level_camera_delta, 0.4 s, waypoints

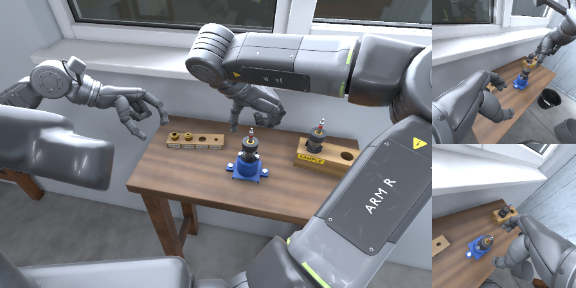R 75 385 447, -6 100 8, 96 3 26, 72, tips 15 3 124, 24 90 125, 6 90 125, -10 40 66, -21 39 59. L -160 398 458, 55 73 -41, -60 0 -80, 52, tips 15 -13 124, 24 -80 125, 7 -80 125, -10 -41 66, -22 -39 60. Camera 586, -2 71 71, 100 2 0

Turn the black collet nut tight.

R498483449518473511500t500500500i500500500m500500500r500500500l500500499 L501500500500500500499t500499500i500500500r500500500l500500500
